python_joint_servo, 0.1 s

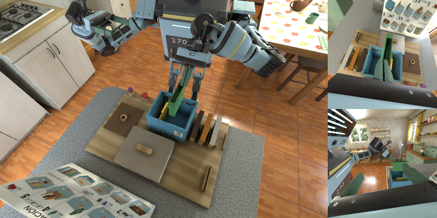R joints 64 47 7 112 -52 79 -32, 396 -253 379, 12 99 -7, 98 -11 16, 110. L joints 113 23 -65 110 58 -102 -112, 532 61 276, 69 -9 -72, -13 -99 -1, 2. Torso joints 463. Base. Camera 958 111 743, -52 -17 -84, -28 96 -2
right.servo_j([1.110, 0.816, 0.129, 1.960, -0.910, 1.387, -0.566])
right.gripper.move(0.110)
left.servo_j([1.970, 0.406, -1.138, 1.914, 1.015, -1.774, -1.958])
left.gripper.move(0.002)
torso.move(0.463)
base.move(0.000, 0.000, 0.000)

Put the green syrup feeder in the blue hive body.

right.servo_j([1.104, 0.815, 0.130, 1.960, -0.912, 1.388, -0.569])
left.servo_j([1.976, 0.284, -1.179, 1.863, 0.977, -1.785, -1.890])
left.gripper.move(0.000)
torso.move(0.464)
